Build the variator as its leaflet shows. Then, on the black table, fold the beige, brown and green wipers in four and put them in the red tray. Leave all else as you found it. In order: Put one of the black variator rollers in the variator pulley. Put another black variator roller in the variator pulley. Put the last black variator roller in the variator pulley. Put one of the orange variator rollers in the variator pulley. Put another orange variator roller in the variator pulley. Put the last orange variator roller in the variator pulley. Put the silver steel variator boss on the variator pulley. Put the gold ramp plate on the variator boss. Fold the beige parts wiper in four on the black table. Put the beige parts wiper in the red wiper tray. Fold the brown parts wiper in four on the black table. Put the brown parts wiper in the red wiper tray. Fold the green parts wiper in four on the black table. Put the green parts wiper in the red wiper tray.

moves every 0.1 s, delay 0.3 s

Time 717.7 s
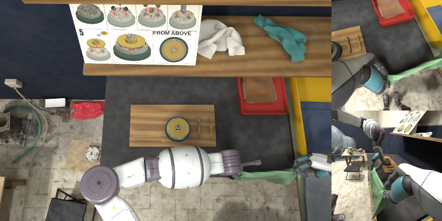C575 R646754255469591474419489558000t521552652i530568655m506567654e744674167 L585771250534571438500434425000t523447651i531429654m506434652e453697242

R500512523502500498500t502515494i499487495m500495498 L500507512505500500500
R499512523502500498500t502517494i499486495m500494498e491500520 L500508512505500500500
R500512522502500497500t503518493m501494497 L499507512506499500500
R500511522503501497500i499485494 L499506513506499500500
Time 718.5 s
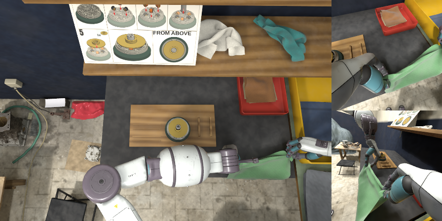C575 R646764273475594478419492558000t521552652i531568655m506566654e738675184 L585777260535579450501446416000t523447651i531429654m506434652e454699242

R500511522503501497500t502518493i498485494 L500505516505500500500e502498502
R500510521503501497500t502513496i499489496m500496498 L500505515505500500500
R500510519503501497500t501507498i500493497m500498499 L500505515505500500500
R500511518503501498500t502509497i500491497m501497499 L499505514505500500500
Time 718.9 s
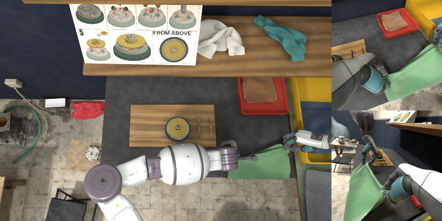C575 R646769282477596482419492559000t521552652i531568655m506566654e734677190 L585780267534582455500452412000t523447651i531429654m506434652e455700243

R500510517503501498500t501507498i499492497 L499504514505499499500
R500510516503502498500 L500504513504499499500
R500509515503502498500 L500505513503500500500
R500510514503501498500 L500504512503500500500
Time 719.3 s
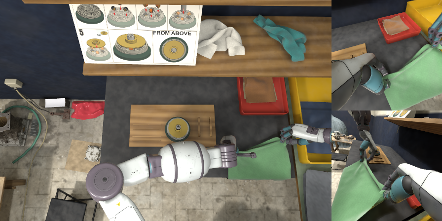C575 R646773290481597486420493559000t521552652i531568655m506566654e730679196 L585782273534585460500458409000t523447651i531429654m506434652e456700244

R500509514503501498500 L499504512503500500500
R500509513503501499500 L499504512503500500500
R500508513503501499500 L499503512503500500500
R500509512503501499500t501509497i499491497 L500503511503500500500
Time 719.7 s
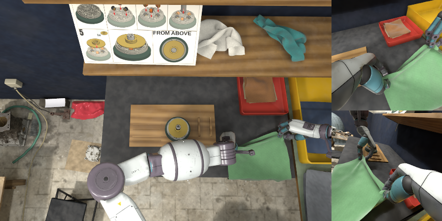C575 R646777297483598489421493560000t521551653i530568655m506567655e728680200 L585784278534587464500462408000t523447651i531429654m506434652e457701244

R500508512503501498500t501508497i499492497 L500503511503500500500e503499502
R501508510503502498500t501509497i499491497 L500503510503499500500e502499502
R500506508t501508497i500492497 L500502508e501499501
R500505505502501499500t501509497i500491497 L499502505502500500500
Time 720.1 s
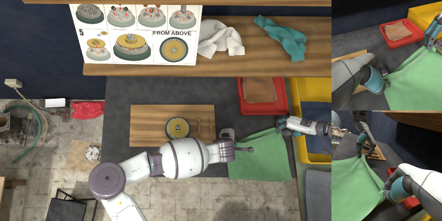C575 R646781303484599494421491561000t521551653i530568655m506567655e725683204 L585785284534588468500466406000t523447651i531429654m506434652e458702245

R500502504t502511496i499490496 L500501503
Rt502513496i499488496m500495498 L500501501
Rt502515494i499487495m500494497 L500501500
Rt502517494i499486495
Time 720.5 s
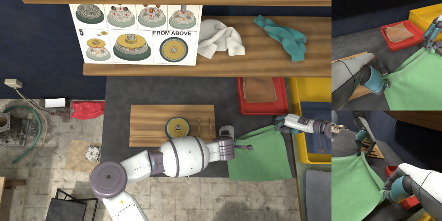C575 R646783306485599496422491562000t521551653i530568655m506567655e724684205 L585786287534589471501468405000t523447651i531429654m506434652e458702245

Rt503520492i499484493m500493496
Ri499484494
hold
hold
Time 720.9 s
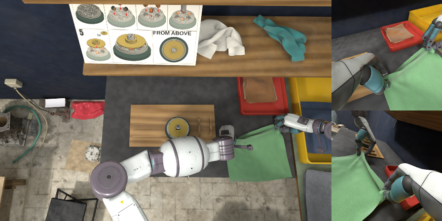C575 R646784306486599497422491562000t521551653i530568655m506566655e724684205 L585786287534589471501469405000t523447651i531429654m506434652e458702245

Rt502518493i499486494m501494497
Rt502513495i499489495m501496498
hold
Rt501510497i499491497m500497499
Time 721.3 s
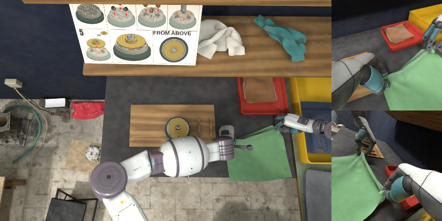C575 R646784306486599497422491562000t521552653i531567655m506566654e724684205 L585786287534589471501469405000t523447651i531429654m506434652e458702245

Rt501508498i499492498
hold
R500501500t501505498i499494498m501499499 L500501500t500492497i499511497m500501500
R500503500t500502499i499497498m501500499 L500502500t499501500i499504499m500497501
R500504500t500495500i499503499m500504500 L500503500t499510502i499497500m500492502
R500504501t500498500i499500499m500502500 L500503500t499508502i499498500m500494502
R500504501t500494501i500504500m500505501 L500503500t499512502i500494500m500493501
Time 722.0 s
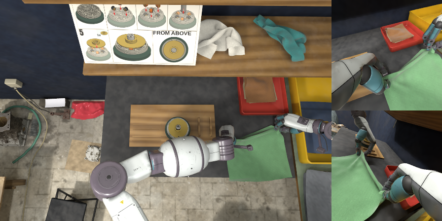C575 R646784306486599497422491562000t521550653i530567655m506566654e724684205 L585787287534589471501469405000t523448651i531430654m506434652e458702245

R500504500t500497500i500502500m500502500 L500503500t499505501i500497500m500498500
R500503500t500495500i500506500m500505500 L500503501t500505500i500495500m500495500
R500502500t500499500i500501500m500501500 L500502500t500501500i500498500m500499500
R500498500501501500500t501497500i500503500m500504500 L500497500501500500500t500504500i500496500m500496500
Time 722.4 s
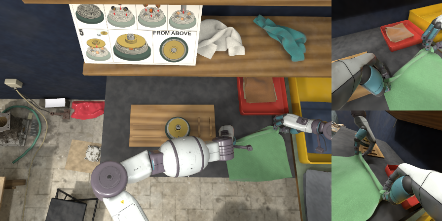C575 R646786306486599497422491562004t521546653i530570654m506570655e723685206 L585788287534589471501469405012t521458653i530426654m506426654e459703245

R500492499502502500500t501494500i500505500m500506500 L500491499502500500500t500507500i500493500m500494500
R500483498503504499500t500491500i500509500m500509500 L500484499504500500500t500510500i500490500m500490500
R500480497503505499500t500489500i500511500m500511500 L500480497505500500500
R499480497503505499500t500491500i500509500m500509500 L500480496505500500500e495491498
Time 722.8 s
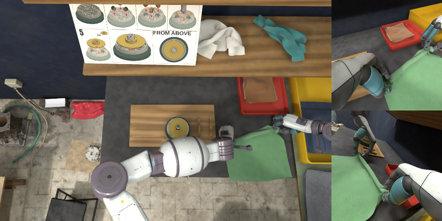C575 R646786306486599498423490563010t521543653i530573654m506574655e723685206 L585788288534590472501470405019t521462653i530422654m506422654e459703245

R500485496503505500500t501500500i500499500m500499500 L499484496506500500500t500501500i500500501m500499500e496492498
R500491494504507500500t500499500i500500501m500499500 L500490495508501501500t500503500i500497500m500497500
R501496492505510501500t500497500i500503500m500503500 L501496492510501502500t500506500i500494500m500494500
R500499490505509501500t500492500i500508500m500509500 L502499490510501503500t500506500m500494500
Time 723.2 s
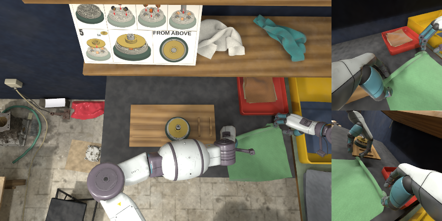C575 R646779305487599503427489567033t521531653i530585654m506585654e725677203 L585781286534591478501476403036t521470653i530413654m506413654e457701244

R501500489503507501500t500491500i500509500m500509500 L501500490508501503500
R500500489502505501500i500506500m500506500 L501499491506501502500
R499499490502504502500 L501500492505501502500
R499499490503504502500 L501500492506501502500
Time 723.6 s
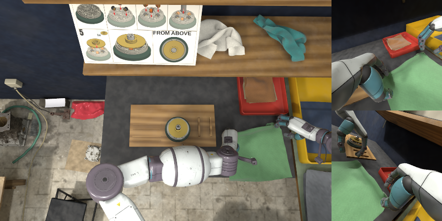C575 R646777302486598511436483575041t521528653i530588655m506589655e725666201 L585779284531594490500489401047t521476653i530408654m506408654e456701243

R502500491502505500500e497487499 L501500492506501502500
R503500491502505500500 L501500491505501502500
R503502488501506499500e510505489 L501500491505501502500
R504503485502506499500e513505485 L501500490505501501500
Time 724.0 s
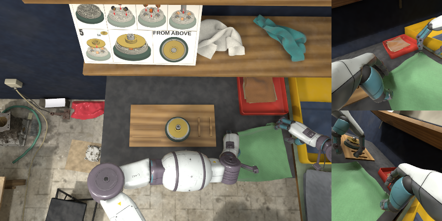C575 R646777298485598515441478578049t521523653i530593655m506593655e723658201 L585778281529596497499497400049t521477653i530407654m506407654e456702243

R504503483502506500500e514507484 L501500491505500501500e502502501
R504502484502506500500e513507485 L501500490504500502500
R501497489502505501500 L502498490505501502500
R501502478503507501500 L502502482509502503500
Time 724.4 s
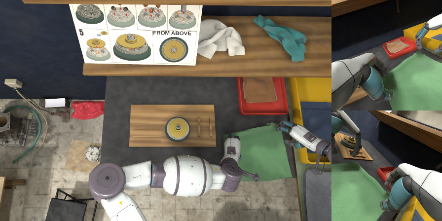C575 R647777295486597518446477581050t521523653i530593655m506593655e725658198 L585779278527596504497504400049t521477653i530407654m506407654e457704243

R502502469505511502500e529528464 L503501474513502504500
R504502462507513503500e535542454 L504501469515502505500e515516508
R505502462507514503500e533550451 L504500468516502505500e518516509
R505502465507512502500e526548454 L504501471516502504500e519518508
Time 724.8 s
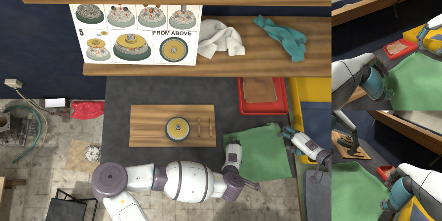C575 R647777286487596525456472585050t521523653i530593655m506593655e733664188 L586778271523596515495517402049t521477653i530407654m506407654e459707245

R504505468506511501500e520546458 L503504473516502503500e519522506
R503508470506510501500e516545461 L503507475515502503500e520524506
R503511470506510502500e512544463 L503508474515503502500e521526504
R505515468506510502500e508538469 L504510473515503502500e522528504
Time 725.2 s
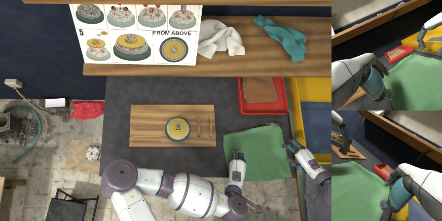C575 R650778273489593534471464589050t521523653i530593655m506593655e742678174 L587778261519592533492535407049t521477653i530407654m506407654e464712247

R505517468507510501500 L504510474515503502500e519534498
R504519469507510501500 L503512474515502502500e516542491
R503520470506510501500 L502514475515502502500e512545486
R503517475505508501500 L502513478513502502500e509538486
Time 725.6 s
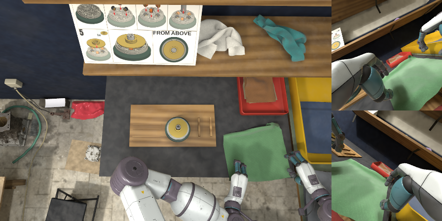C575 R651782261493590543484457589050t521523653i530593655m506593655e747694159 L588781252518584551487553416049t521477653i530407654m506407654e472722249

R503514480504506501500 L502509484510502502500e506528488
R502510488502504501500 L502506490506501501500e502520489
R501507492501502500500 L501505494504500500500e499515490
L500502497502500500500e498509494
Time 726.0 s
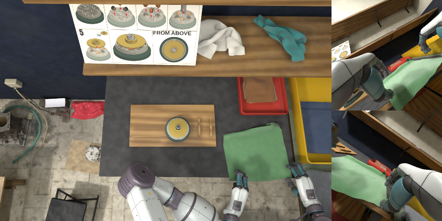C575 R653789251497586550496450586050t521523653i530593655m506593655e748703154 L589784243518574565483567428049t521477653i530407654m506407654e477738244

hold
hold
L501500501
hold
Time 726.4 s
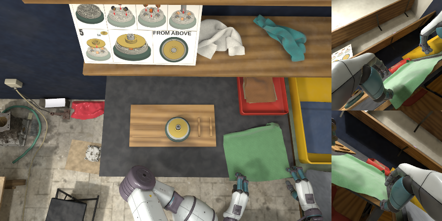C575 R654791248499585552498448585050t521523653i530593655m506593655e748705153 L589786241518571568482571432049t521477653i530407654m506407654e477744241

R500502500 L500502500
R499504500 L500506500e496506493
R499507499 L501513501e493512487
R499509499 L501518501e490518482
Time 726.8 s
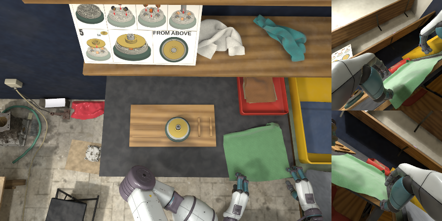C575 R654791248499586552498448586050t521523653i530593655m506593655e748705153 L589786241518571568482571432049t521477653i530407654m506407654e477744241

R500511499 L501521501e489520480
R500511500 L500520502e487520478
R500510500 L500518503e487518478
R499509500 L500517503e490514481
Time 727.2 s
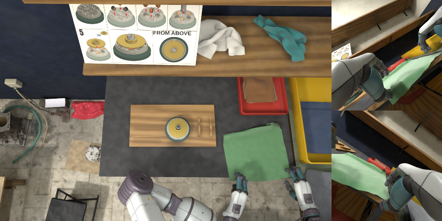C575 R654794247499586552498448586050t521523653i530593655m506593655e747707154 L590792241517571568482571431049t521477653i530407654m506407654e474751235

R499508500 L500515503e494508489
R500507500 L500512503e498504495
R501508500 L500511501e499502498
R500506500 L500509500e500502499
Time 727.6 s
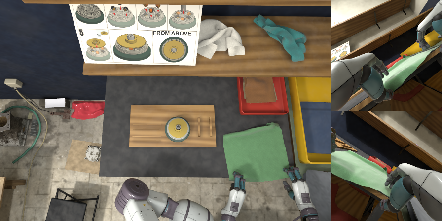C575 R653798248499586552498448585050t521523653i530593655m506593655e747708155 L590798243517571568482571431049t521477653i530407654m506407654e471756228

R500505500 L499507500
R499504500
R500504500 L500503500
Rm500498500
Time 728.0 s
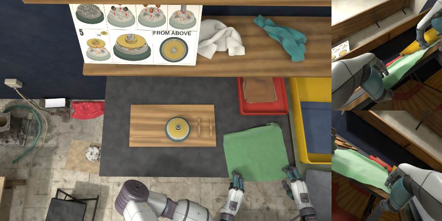C575 R654800248499585552498448585050t521523653i530593655m506594654e746710156 L590803243518570569482571432049t521477653i530407654m506406654e470758227

R500503500 L500502502
R499503498m500497500 L500502504i500502500m500502500
R499503495m501497500 L500502506
R499503493m501496500 L500502507i500502500
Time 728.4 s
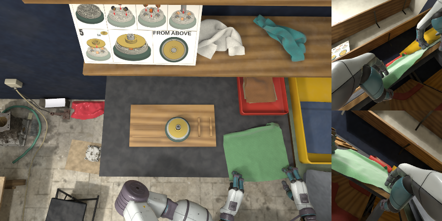C575 R654800247499585553498447585051t521523653i530593655m505595654e746710156 L590803243518570569482571432050t521477653i530406654m506405654e470758227

R499503492m501494500 L499503508
R499503491m501493499 L499503508m500501501
R499503491i500498500m500491499e501505490 L499503508
R500502491m500490498e501505488 L500503508
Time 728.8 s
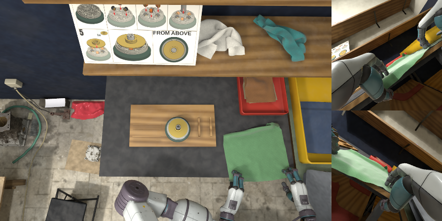C575 R653800246499585553498447585053t521523653i530594655m506597655e746711155 L590803244518570569482571432049t521477653i530407654m506407654e470757227

R500502492m500489498e500505490 L500503508m500500501
R500503495m500489497 L500503507
R500503497m500489497
R500501498 L500501504i500500501m500499502
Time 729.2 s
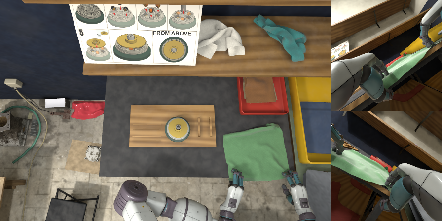C575 R653800242499585553498447585052t521523653i530594655m506597656e747712152 L590803246518570569482572432048t521477653i530408654m506408654e470757227

R501499498i500498499m501489497 L500499503
R501498499i500499499 L500498502
R501498499i500501500 L500497500m499499500
Rm500496499
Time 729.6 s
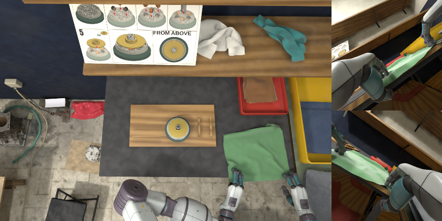C575 R653800241499585553498447585050t521523653i530593655m506593654e747712150 L590802247518570569482571432049t521477653i530407655m506408655e469756227

Rm500499500 Li500499499m500500499
Rm500501500
Rm499503501
Rm499504501
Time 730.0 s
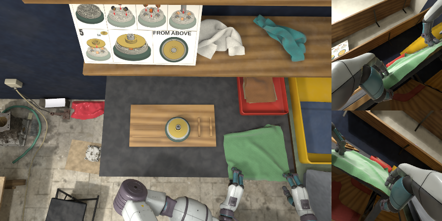C575 R653799241499585552498448585046t521523653i530593654m506586653e747712149 L590802247518571569482571432049t521477653i530408655m505407655e469756227

Rm499505501
Rm500504501
hold
L501500500
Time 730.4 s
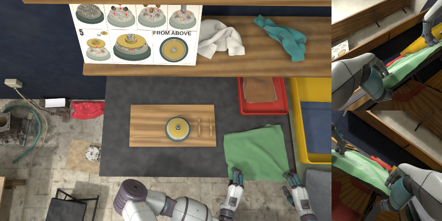C575 R653799241499586552498448586048t521523653i530593655m506589654e747712149 L590802247518571568482571432049t521477653i530407654m506407655e469756227

Rm500501500 Le502498503
L501501500
hold
L500501500
hold
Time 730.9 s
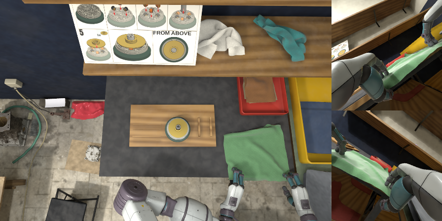C575 R653799241499586552498448586050t521523653i530593655m506592654e747711149 L590802247518571568482571432049t521477653i530407654m506407655e469755228

Rt500499500i500501500m500502500 Lt501502500i500499500m500498499
R500500501t500495500i500505500m500505500 Lt501505500i500495500m500495499
R500501503t500492500i500508500m500508500 L500501501m500495500
R500501505i500507500 L500502503
R499502506t500495500 L500503504
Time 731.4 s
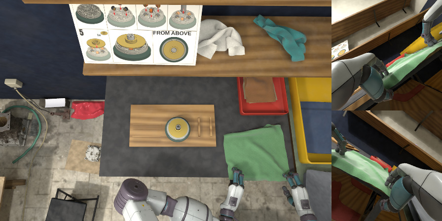C575 R653799241499586552498448586051t521523653i530594655m506594654e747711150 L590802248518571568482571432051t521478653i530406654m506406654e470755228

R499501507 L500502505t500501500
R500502508 L500501505
R500501509 L500500507
R500501510 L500500508
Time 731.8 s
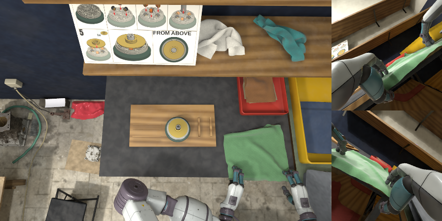C575 R653800243499586552498448586066t521515653i530601655m506601654e747712151 L590802249518571568482571432059t522482653i530402654m506402655e470755228

R500500510 L500500506
R500501510 L500499503
R500500509 L500497501
R500500509 L500495500
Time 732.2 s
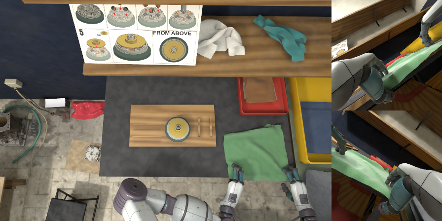C575 R653800247499586552498448586067t521514653i530601655m506601654e746712153 L590803251518571568482571432059t522482653i530402654m506402655e469754228

R500499507 L500495499e500497503
R500499505e499498506 L500495499e501497503
R500496502 L500495497e501499502
R500495501 L500495495
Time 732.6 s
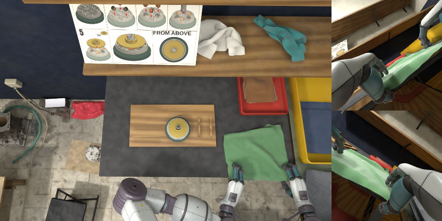C575 R653800251499586552498448586067t521514653i530601655m506601654e746713156 L590801252518571568482571432059t522482653i530402654m506402655e469754229

R500495500 L500495493
R500494500 L500495493
R500494500 L500495494
R500495500 L500495496
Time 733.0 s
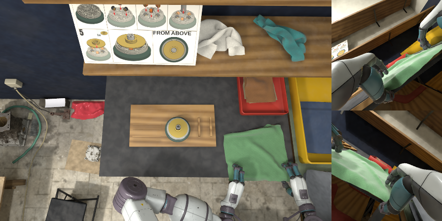C575 R653799251499586552498448586067t521514653i530601655m506601654e746712156 L590799250518571568482571432059t522482653i530402654m506402655e469753229

R500495500 L501494497
R500495500 L500494497
R500495500 L500493497
R500495500 L500493498
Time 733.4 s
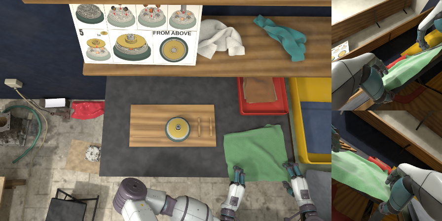C575 R653797251499586552498448586067t521514653i530601655m506601654e746711155 L590797248518571568482571432059t522482653i530402654m506402655e469754229

R500495499 L500493499e501496503
R500496499 L500493500e501496504
R500497500 L500494500
R500498500 L500496499
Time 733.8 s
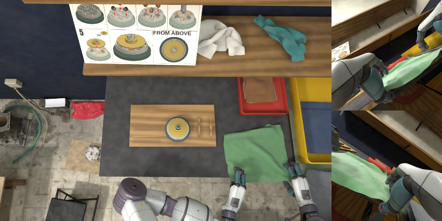C575 R653795251499586552498448586067t521514653i530601655m506601654e747710155 L590794247518571568482571432059t522482653i530402654m506402655e469754229

L500497500
R500499500
L500500500
hold
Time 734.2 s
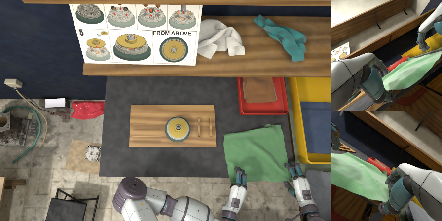C575 R653793251499586552498448586067t521514653i530601655m506601654e747710154 L590792247518571568482571432059t522482653i530402654m506402655e469753230

hold
R500500498t500502500i500499500 Lt500499500
R500499497t500506500i500497500m500499500 L500500499t500495500i500503500m500502500
R500500497t500503500i500499500 L499501498t500499500i500501500
R500501498t500505500i500496500m500495500 L499501497t500496500i500504500m500505500
R500502498t500504500i500495500 L499502498t500496500i500505500m500505500
R500502498m500495500 L500502498m500505500
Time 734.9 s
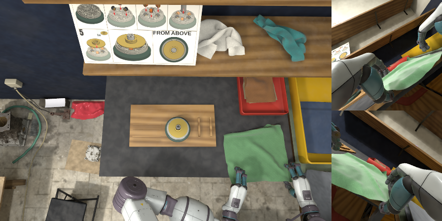C575 R653793251499586552498448586064t521516653i530600655m506601654e747709153 L590792247518571568482571432058t522481653i530402654m506402655e469753230

R500502497t500504500i500495500m500495500 L500502498t500496500i500504500m500505500
Rt500503500i500495500m500495500 L500502498t499497500i500504500m500505500
R500501498t500503500i500495500m500495500 L499502498t499497500i500504500m500504500
R500501498t500504500i500495500m500495500 L499502498t500497500i500504500m500504500
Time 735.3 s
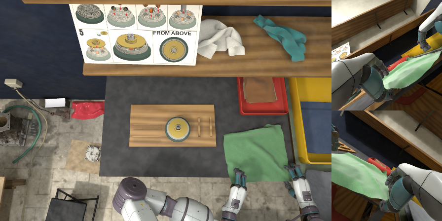C575 R653794250499586552498448586054t521521653i530595655m506596654e747710153 L590793246518571568482571432048t522477653i530408654m506408655e469753229

R500502497t500504500i500495500m500495500 L499502498t500496500i500504500m500503500
R500502497t500504500i500495500m500495500 L500502498t500496500i500504500m500504500
R500502497t500504500i500496500m500495500 L500502498t500496500i500504500m500504500
R500501497t500504500i500496500m500495500e500498501 L500502499t500496500i500504500m500504500
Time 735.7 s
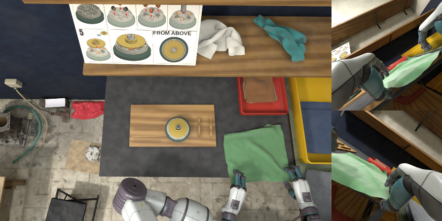C575 R653794249499586552498448586045t522525653i530589655m506590654e747710152 L590793245518571568482571432040t521473653i530412654m506413654e469754229

R500501497t500504500i500496500m500496500 L499502499t500496500i500504500m500503500
R500502498t500505500i500495500m500496500 L499502498t500496500i500504500m500504500
R500503497t500505500i500496500m500496500 L499503498t500496500i500504500
R501502497t500505500i500496500m500495500 L500502498t500496500i500504500m500504500
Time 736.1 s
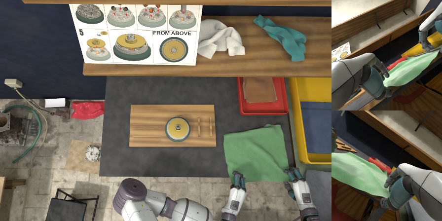C575 R653795248499586552498448586034t522529653i530584655m506584654e747710152 L590794244518571568482571432031t521469653i530417654m506418655e469754228

R500501497t499505500i500496500m500496500 L500502498t500496500i500504500m500504500
R500502497t499505500i500495500m500495500 L500502498t500496500i500504500m500504500
R500502497t500505500i500496500m500496500 L499502498t500496500i500504500m500504500
Rt500505500i500496500m500495500 L499502498t500496500i500504500m500504500e501499502
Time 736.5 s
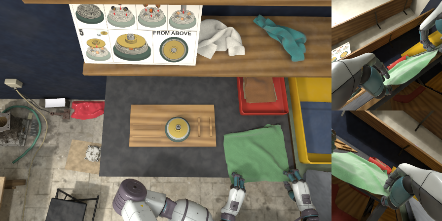C575 R653796247499586552498448586024t522535653i530579655m506579654e747710152 L589795244518571568482571432021t522464653i530422654m506422655e468755228

R500501498t500505500i500496500 L499502498t500496500i500504500m500504500
R500502497t500503499i500498499m500499499 L500502498t500496500i500505500m500504500
R500502497t501509497i500493498m500497499 L500502498t499495500i500505500m500505500
R500502497t500502500i500497500m500497500 L500502498t499495500i500505500m500505500
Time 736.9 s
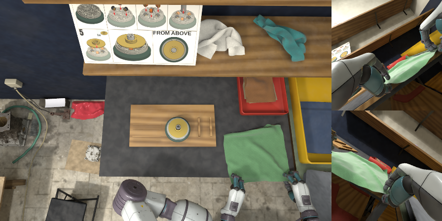C575 R653796245499586552498448586012t522541653i530574655m506573654e747710151 L589796243518571568482571432012t522460653i530427654m506427655e469755227

Rt500502501m500496501 Lt500495500i500505500m500505500
Ri500498501m500496501 Lt500495500i500505500m500505500
R500499500t500503500i500496500m500495500 L500498500t500495500i500506500m500506500
R501497500t500505500i500495500m500499499 L500496500t500494500
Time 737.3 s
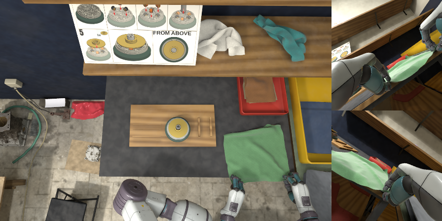C575 R653797244499585552498448585002t522547652i530568654m506570654e747711151 L589797242518571568482571432000t521454653i530433655m506433655e469756227

R501494500t500505500i500494500 L500493500t500494499m500502499
R500491500t500505500i500494499 L500491500t501486496i500510497m500504498
R499490500t500507499 L500489500t502478492i499515494m500507496
R499490500t500509497i500493497m500497499 L500490500t503473490i499518493m501508496
